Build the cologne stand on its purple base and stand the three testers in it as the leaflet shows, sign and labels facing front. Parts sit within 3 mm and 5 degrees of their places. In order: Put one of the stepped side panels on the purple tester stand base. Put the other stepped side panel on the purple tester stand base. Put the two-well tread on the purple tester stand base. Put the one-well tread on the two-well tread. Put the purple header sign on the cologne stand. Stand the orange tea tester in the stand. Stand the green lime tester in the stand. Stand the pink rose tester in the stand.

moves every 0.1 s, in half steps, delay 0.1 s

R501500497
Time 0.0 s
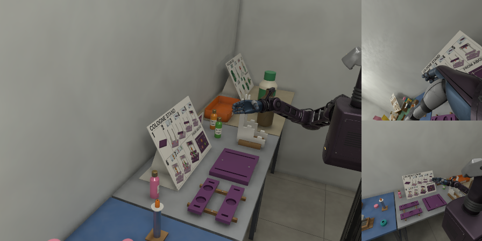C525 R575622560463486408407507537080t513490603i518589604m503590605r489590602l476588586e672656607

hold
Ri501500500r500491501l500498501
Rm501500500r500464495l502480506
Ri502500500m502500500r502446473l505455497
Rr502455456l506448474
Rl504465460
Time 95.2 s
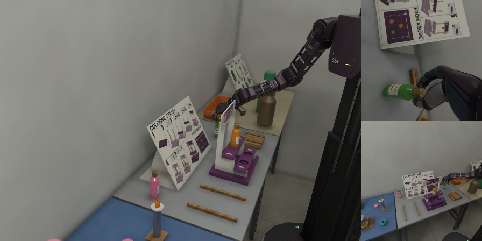C525 R560673640497588547400500494020t513523604i520554606m505556605r492533556l482532550e645607633

Rt500499500i500500499m500496500
Rt500502499i500498499m499500500
Rt501507498i499496499m500499499r500500498l500501499
Rt501511497i499494499m500498499l500500498
R502492499t500507499i499496499m500498499r500500497
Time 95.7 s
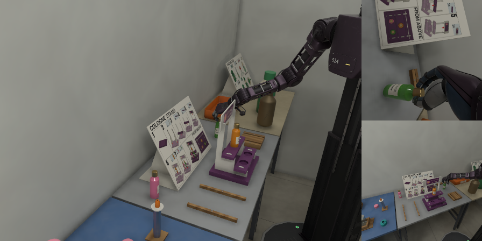C525 R560673640497588547400500494018t513523604i520553605m505555605r492533556l482533550e645607633

R502476499i499496499l501500498
R502458496r500500498l501500498
R506446490499498498500r500500498
R522446474499490498500t501507498i499495498m500497499r500500498l500500498
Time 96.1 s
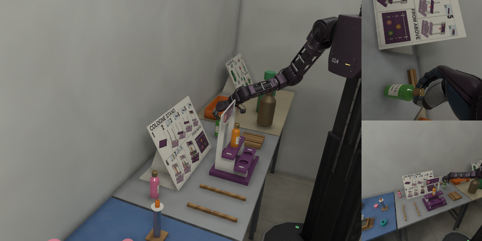C525 R560667639497588547400500494017t512524604i520553606m505555605r492533553l483533547e647605637

R546460451499478498500t501508498r500500498l500500498
R566474430500468500500i499494498r500500498e551480533
R576480420500462500500r500500498l500501498
R581482412499460498500r500501498
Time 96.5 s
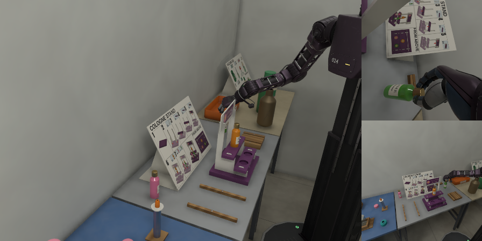C525 R568660631491589546402500481017t512524604i520552605m505555605r492533551l482533546e654603641

R580480410499460498500
R578478411499460498500
R575476413499460498500
R571474411497458499500r500501499l500501499
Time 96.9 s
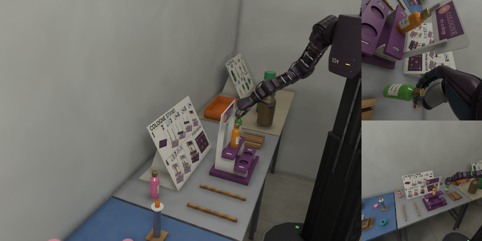C525 R583656613480589541411501455017t512524604i520552605m505555605r492534549l482534544e664599645

R566476409497458499500
R553480403499458498500
R534486395499460498500
R508490394499460498500r499501499
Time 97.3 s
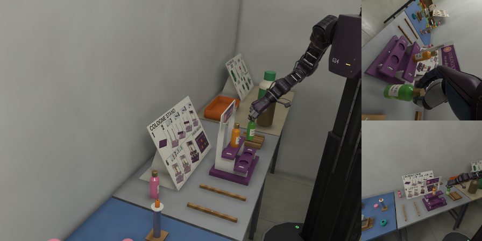C525 R597651593468589532430501429017t512524604i520552605m505555605r492535548l482535543e666598646

R482494400496460498500
R463500415496460498500
R454504432497464499500
R460510454499474498500
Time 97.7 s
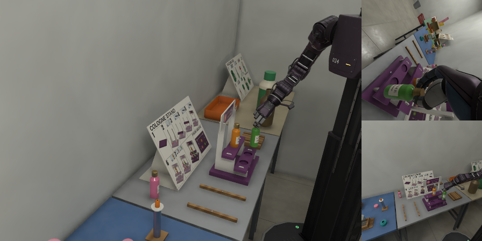C525 R594650575463590523449500414017t512524604i520552605m505555605r491536547l482535543e655602643

R476518474499486498500
R491520489
R500512496
R501504497
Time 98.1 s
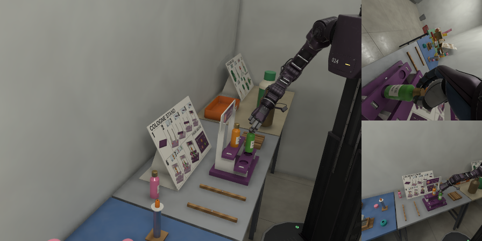C525 R588654569461590518460501409017t513524604i520552605m505555605r491536547l482535543e647603640

hold
hold
hold
R501502497
